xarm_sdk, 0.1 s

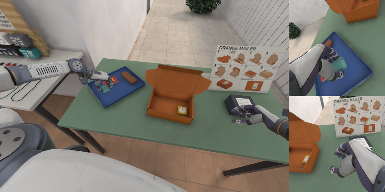R 530 -242 942, 4 64 -77, 100 -6 0, 39, tips 15 20 124, 21 74 125, 4 74 125, -12 75 122, -27 77 109. L 486 456 874, 0 0 -100, -81 59 0, 39, tips 16 -18 125, 21 -72 125, 4 -71 125, -12 -71 122, -28 -68 109. Base. Head 24 51. Camera 120 31 1410, 58 25 -77, 40 -92 0
right.set_servo_cartesian([529.7, -241.8, 942.4, -179.8, -40.0, 86.3])
right.set_gripper_position(347)
right.move_thumb(15.0, 19.7, 123.9)
right.move_index(20.9, 73.8, 125.4)
right.move_middle(4.5, 74.1, 125.2)
right.move_ring(-12.3, 75.1, 121.9)
right.move_little(-27.4, 77.0, 108.9)
left.set_servo_cartesian([486.2, 456.1, 873.7, -179.9, 0.1, -126.4])
left.set_gripper_position(342)
left.move_thumb(15.8, -17.9, 124.5)
left.move_index(21.2, -71.6, 125.4)
left.move_middle(4.2, -71.5, 125.4)
left.move_ring(-12.4, -71.1, 121.5)
left.move_little(-27.9, -68.3, 109.3)
base.move(0.0, 0.0, 0.0)
head.move(23.6, 50.6)

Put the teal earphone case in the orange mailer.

right.set_gripper_position(348)
right.move_thumb(15.2, 19.9, 124.1)
right.move_index(20.9, 73.7, 125.6)
right.move_middle(4.4, 74.0, 124.8)
right.move_ring(-12.4, 75.6, 121.9)
right.move_little(-27.5, 77.5, 108.9)
left.set_servo_cartesian([485.4, 456.5, 895.6, -179.9, -0.1, -126.4])
left.set_gripper_position(211)
left.move_thumb(16.1, -38.6, 120.3)
left.move_index(21.1, -60.2, 123.3)
left.move_middle(4.6, -65.1, 124.0)
left.move_ring(-12.7, -68.3, 121.3)
left.move_little(-27.9, -68.1, 109.3)
base.move(0.1, -0.2, 0.0)
